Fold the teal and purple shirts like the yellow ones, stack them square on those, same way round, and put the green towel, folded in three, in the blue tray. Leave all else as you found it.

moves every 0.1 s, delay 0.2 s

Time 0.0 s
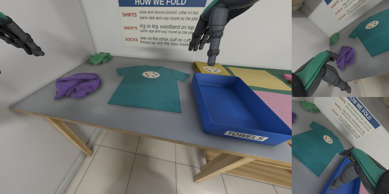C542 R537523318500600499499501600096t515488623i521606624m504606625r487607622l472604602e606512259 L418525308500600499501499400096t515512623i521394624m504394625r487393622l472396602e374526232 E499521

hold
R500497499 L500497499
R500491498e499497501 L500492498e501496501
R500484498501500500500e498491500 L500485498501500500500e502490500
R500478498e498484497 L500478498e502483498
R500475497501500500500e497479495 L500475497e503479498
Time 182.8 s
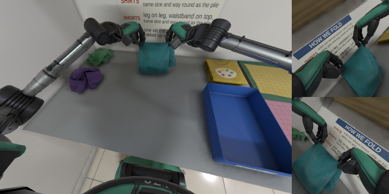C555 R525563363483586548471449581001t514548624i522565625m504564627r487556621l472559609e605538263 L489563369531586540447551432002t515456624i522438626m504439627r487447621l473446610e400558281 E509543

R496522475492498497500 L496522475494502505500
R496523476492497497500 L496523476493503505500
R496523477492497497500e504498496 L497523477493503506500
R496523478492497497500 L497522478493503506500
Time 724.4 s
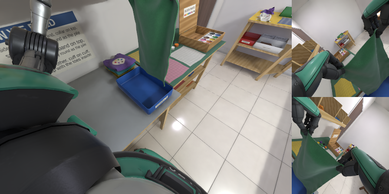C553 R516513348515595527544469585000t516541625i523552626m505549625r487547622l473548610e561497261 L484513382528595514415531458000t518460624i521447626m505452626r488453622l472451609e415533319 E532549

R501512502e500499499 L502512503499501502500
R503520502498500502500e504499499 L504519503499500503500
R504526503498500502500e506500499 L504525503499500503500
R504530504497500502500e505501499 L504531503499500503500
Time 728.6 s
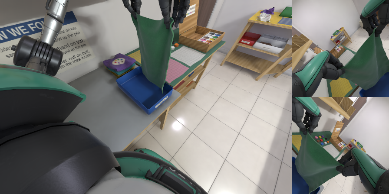C553 R517532351512597521547476585000t516541625i523552626m505549625r487547622l473548610e563499261 L486532385522597511412525459000t518460624i521447626m505452626r488453622l472451609e413538317 E532549

R507509506499500501500 L507509506
R508511506 L508511507500500501500
R504511503 L504511503
R499510498 L499509498
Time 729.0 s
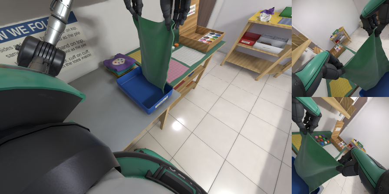C553 R520535353511597520548477585000t516541625i523552626m505549625r487547622l473548610e564501262 L488535387521597510412523459000t518460624i521447626m505452626r488453622l472451609e415539318 E532549

R492509492500500500500 L492508492
R489508489 L488508489
R487508488 L487508488
R488508489499500500500e498498499 L488509489
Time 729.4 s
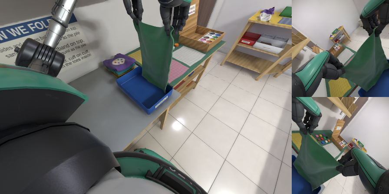C553 R517539351511597520548477585000t516541625i523552626m505549625r487547622l473548610e564502262 L486539385520597510412523459000t518460624i521447626m505452626r488453622l472451609e411540316 E532549

R489509490 L489509490499501501500
R490509490 L490509490
R490509490499500501500 L490508490
R490509490 L489509490
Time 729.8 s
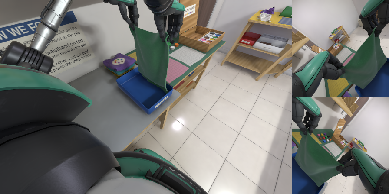C553 R513543347511597519548478585000t516541625i523552626m505549625r487547622l473548610e563502262 L481543381520598509411522459000t518460624i521447626m505452626r488453622l472451609e404539311 E532549

R490509490 L489509491499500501500
R490510491499500500500 L490510491
R490510492 L491510491
R491511492 L491511492
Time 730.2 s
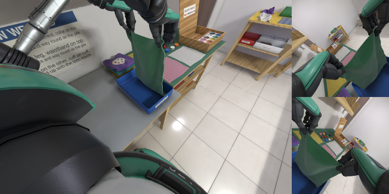C553 R509546343510598519548479585000t516541625i523552626m505549625r487547622l473548610e563503263 L477546377519598509411521459000t518460624i521447626m505452626r488453622l472451609e398536305 E532549

R492511491499500500500 L492511492500500501500
R492511492 L492511492
R492511492 L492511491
R492512492499500501500 L491512492499500500500
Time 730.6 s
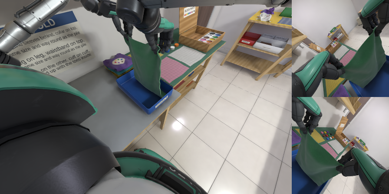C553 R505551340510598517548480585000t516541625i523552626m505549625r487547622l473548610e561504264 L474551374518598509411520459000t518460624i521447626m505452626r488453622l472451609e392528299 E532549

R492512492e500514505 L492512492
R492513493 L492513493499500501500
R492513493 L493513493
R493512493 L492512493
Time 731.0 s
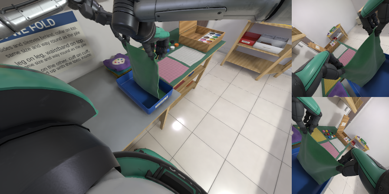C553 R502556337509598517548481586000t516541625i523552626m505549625r487547622l473548610e561508266 L470556371518598508411519459000t518460624i521447626m505452626r488453622l472451609e389521293 E532549

R492512492 L492512492
R492513492499500500500 L492512492
R492513492e497511504 L493513492500501501500
R493513493499500501500e499516504 L493513493
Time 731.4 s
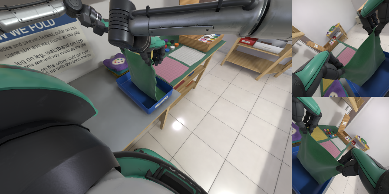C553 R499561334509598516548481586000t516541625i523552626m505549625r487547622l473548610e559510266 L467561368517598508411519458000t518460624i521447626m505452626r488453622l472451609e387516289 E532549

R493513493e498516504 L493513493499500501500e497497493
R493511494 L493510493
R493512493 L494512493
R495506495 L495507496
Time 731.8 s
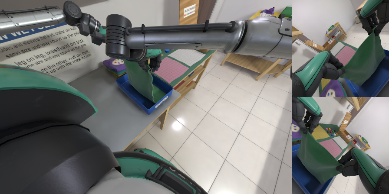C553 R496567331509598515548482586000t516541625i523552626m505549625r487547622l473548610e558516268 L464566365516598507411518458000t518460624i521447626m505452626r488453622l472451609e386515286 E532549

R498504497 L497504497
hold
hold
R500499500
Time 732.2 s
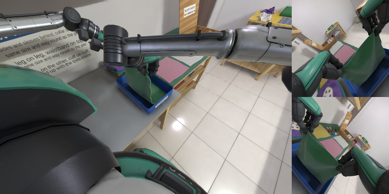C553 R494568330509598516548482586000t516541625i523552626m505549625r487547622l473548610e558517268 L463568364516598507411518458000t518460624i521447626m505452626r488453622l472451609e386514285 E532549

hold
hold
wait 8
R503502502499500501500 L503501502500500501500
R505504505 L505504505
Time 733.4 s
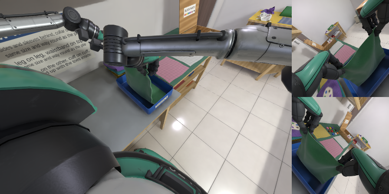C553 R494568330509598516548482586000t516541625i523552626m505549625r487547622l473548610e558517268 L463568364516598507411518458000t518460624i521447626m505452626r488453622l472451609e386514285 E532549

R509508508498500501500e506512501 L509508508499500502500
R511510510498500501500e508518501 L511510510499500503500
R512511511497500501500 L512511511499500503500
R512511512498500501500 L512511511499500503500
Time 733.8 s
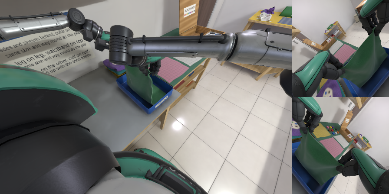C553 R497571333507599513548485586000t516541625i523552626m505549625r487547622l473548610e560521269 L466571367513599506410515458000t518460624i521447626m505452626r488453622l472451609e387518290 E532549

R512511511498500502500 L512511510499500502500
R512511511498500502500e508513499 L512511510499500502500
R512511510498500501500e505518500 L512512510499500502500
R511513510498500501500e504517500 L512512511499500503500
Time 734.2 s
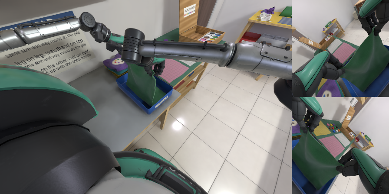C553 R502576337505599510548489587000t516541625i523552626m505549625r487547622l473548610e563525268 L470576371510599505410511458000t518460624i521447626m505452626r488453622l472451609e390526296 E532549

R511513510498500501500 L511512511
R511513510498500501500 L511512510500500502500
R511512510 L511512509499500502500
R511512510499500501500 L512512509499500502500
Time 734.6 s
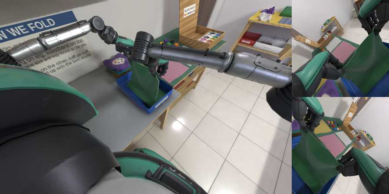C553 R506581341504600507549492587000t516541625i523552626m505549625r487547622l473548610e564530268 L475581375507600503410508458000t518460624i521447626m505452626r488453622l472451609e395535302 E532549

R511512510498500502500 L511512510500500502500
R511512510 L511513509500500502500
R509510508499500501500e501513499 L509510508500500502500
R507508506499500501500e501514499 L507507506
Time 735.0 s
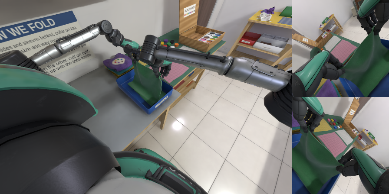C553 R511586345502600504549495587000t516541625i523552626m505549625r487547622l473548610e565533268 L479586379505600502409505458000t518460624i521447626m505452626r488453622l472451609e400543307 E532549

Re501509499 L504503503500500501500
hold
hold
hold
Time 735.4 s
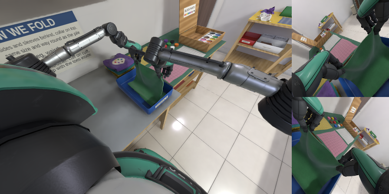C553 R512589347501600503549497587000t516541625i523552626m505549625r487547622l473548610e565537267 L481588381503600502409503458000t518460624i521447626m505452626r488453622l472451609e403546309 E532549

hold
hold
hold
hold
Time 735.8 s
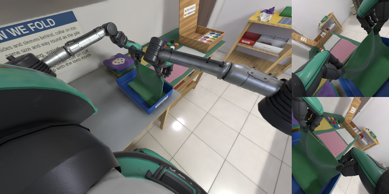C553 R512588347501600503549496587000t516541625i523552626m505549625r487547622l473548610e566537267 L481589381503600502409504458000t518460624i521447626m505452626r488453622l472451609e403546309 E532549

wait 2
R502502502 L502501502
R505504504499500500500 L504504504
R508507507 L508507507499500501500
R510508509 L511508509
R512509511499500501500 L513508511500500501500
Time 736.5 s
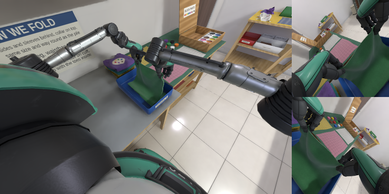C553 R514590348501600502549497587000t516541625i523552626m505549625r487547622l473548610e565538267 L482590382503600501409503458000t518460624i521447626m505452626r488453622l472451609e405548310 E532549

R513509511 L512509511500500501500
R511509510 L511509510500500501500
R509510508499500500500 L509510508500500501500
R506511505 L506511505500500501500
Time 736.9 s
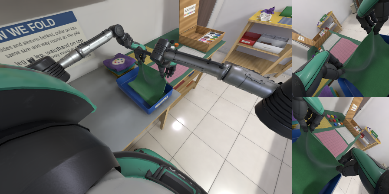C553 R519594353500600501549499587000t516541625i523552626m505549625r487547622l473548610e565540267 L487594387502600500409502458000t518460624i521447626m505452626r488453622l472451609e412552314 E532549

R504512503 L504512503
R502513501501500500500 L501513501
R500514500502500499500 L500514500501500499500
R500513499502500499500e499512498 L500513500502499498500
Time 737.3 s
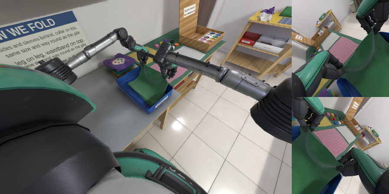C553 R521599354501600501548499587000t516541625i523552626m505549625r487547622l473548610e565542267 L489599388501600500409501458000t518460624i521447626m505452626r488453622l472451609e415554315 E532549

R499510500502500499500e499513498 L500510500
R500505500 L500505500501500499500
hold
hold
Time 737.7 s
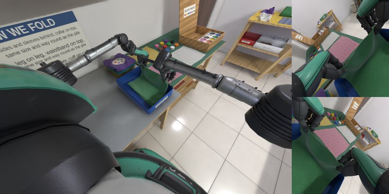C554 R520603354502600503548497587000t516541625i523552626m505549625r487547622l473548610e564546266 L489603388503600502409503458000t518460624i521447626m505452626r488453622l472451609e414555314 E532549

L500499499
hold
R500501499 L499501499
R498503498501500500500 L498503498500500499500
R497507496502500499500 L496506496500500498500
R495509495502500499500 L495509495501500497500
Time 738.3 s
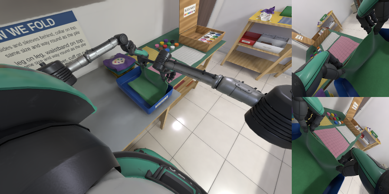C554 R520603354502600503548496587000t516541625i523552626m505549625r487547622l473548610e564546266 L489603388503600502409503458000t518460624i521447626m505452626r488453622l472451609e414555313 E532549

R494511494503500499500e498513497 L494511495501500497500
R493511493503500498500e497516496 L494511494501500497500
R494511493503501498500e497515496 L493511494501500497500
R493511494503500498500e497513497 L492511493502500497500
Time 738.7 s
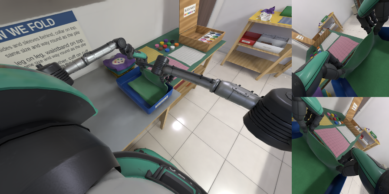C553 R518607352503600507548493587000t516541625i523552626m505549625r487547622l473548610e564551265 L487607387507600503410507458000t518460624i521447626m505452626r488453622l472451609e410556311 E532549

R492510493503500498500e497513496 L492510493502500497500
R492510492503500498500e497513496 L492510493501500496500
R492509492504500499500e497513496 L492510492501500496500
R492510492504500499500e497513495 L492510492502500496500
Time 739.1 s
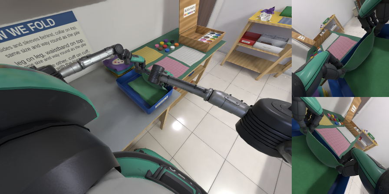C553 R516611350506599511548488587000t516541625i523552626m505549625r487547622l473548610e563556264 L484611384511599506410512458000t518460624i521447626m505452626r488453622l472451609e406555307 E532549

R492509492503500498500e496513495 L491509492502500497500
R492509492503500498500e495512496 L491508492501500497500
R491508491503500498500e495513496 L491508492501500496500
R491507491503500498500e495512495 L491507492501500496500
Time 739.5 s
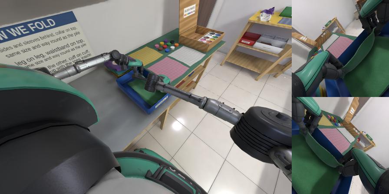C553 R513615347509598515548483586000t516541625i523552626m505549625r487547622l473548610e561561262 L481615381516598508411518458000t518460624i521447626m505452626r488453622l472451609e402554304 E532549

R491507491503500498500e494512495 L490507490501501497500
R490506491503500498500e494511495 L490505491502501497500
R490505490503500499500e494512495 L490506490502500497500
R490505490503500499500e494512495 L490506491501500497500
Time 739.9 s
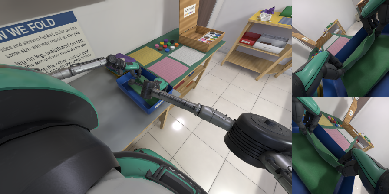C553 R509618344511597520547477585000t516541625i523552626m505549625r487547622l473548610e559566260 L477618378520597509411522459000t518460624i521447626m505452626r488453622l472451609e398552301 E532549

R491505491503500499500e494511495 L491504492501500497500
R493504493502500499500e494510495 L493503493
R495503495501500499500e495507496 L495502496
L498501498
